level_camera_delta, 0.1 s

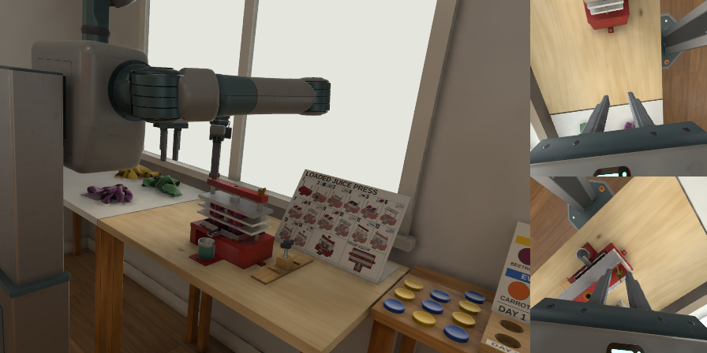R -143 289 1245, 0 100 0, -6 0 100, 33. L -342 291 1407, 0 100 0, -63 0 -77, 44. Base. Camera 542, 3 22 97, 99 -11 0

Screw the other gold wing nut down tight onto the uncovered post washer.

R500500501500500500467 L500500500500500500500 B500500500
